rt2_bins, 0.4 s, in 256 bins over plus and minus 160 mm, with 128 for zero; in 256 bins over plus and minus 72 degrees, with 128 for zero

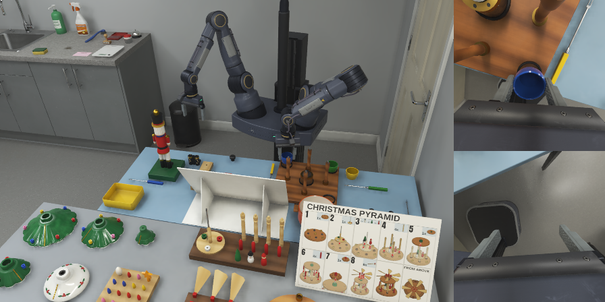R 271 -379 891, 0 0 -100, 0 -100 0, 110. L 313 177 820, 0 0 -100, 49 -87 0, 55. Base. Camera 1690 723 1902, -69 -44 -58, -50 86 -6

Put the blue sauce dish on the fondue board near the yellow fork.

0 128 128 128 128 128 128 0 128 128 113 128 128 128 151 128 128 128
